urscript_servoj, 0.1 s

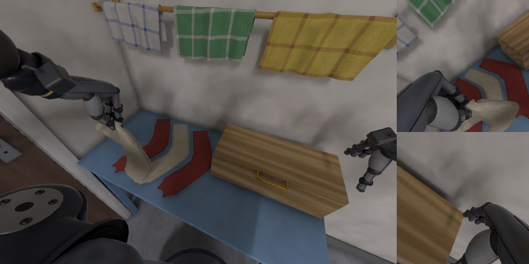R joints 69 64 -54 125 -119 88 -126, 499 -260 233, 0 0 -100, 100 0 0, 96, tips 15 -12 123, 21 106 124, 4 106 125, -13 107 122, -28 104 102. L joints 59 128 -26 144 113 -63 32, 292 340 339, 0 -1 -100, -100 0 0, 0, tips 15 -37 124, 21 -50 126, 5 -48 125, -12 -47 122, -28 -49 109. Torso joints 634. Base. Head 25 45. Camera 124 34 588, 64 30 -71, 42 -91 0
servoj([1.2011, 1.1120, -0.9466, 2.1758, -2.0782, 1.5296, -2.2043]) # right
rq_move(0) # right
set_thumb([0.015, -0.012, 0.123]) # right
set_index([0.021, 0.106, 0.124]) # right
set_middle([0.004, 0.106, 0.125]) # right
set_ring([-0.013, 0.107, 0.122]) # right
set_little([-0.028, 0.104, 0.102]) # right
servoj([1.0321, 2.2353, -0.4511, 2.5115, 1.9803, -1.0999, 0.5656]) # left
rq_move(255) # left
set_thumb([0.015, -0.037, 0.124]) # left
set_index([0.021, -0.050, 0.126]) # left
set_middle([0.005, -0.048, 0.125]) # left
set_ring([-0.012, -0.047, 0.122]) # left
set_little([-0.028, -0.049, 0.109]) # left
set_torso([0.634])
set_base([0.000, 0.000, 0.0000])
set_head([0.4349, 0.7865])

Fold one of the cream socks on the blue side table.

set_thumb([0.020, -0.073, 0.106]) # left
set_index([0.018, -0.028, 0.114]) # left
set_middle([0.005, -0.039, 0.119]) # left
set_ring([-0.012, -0.048, 0.122]) # left
set_base([0.000, 0.000, 0.0003])
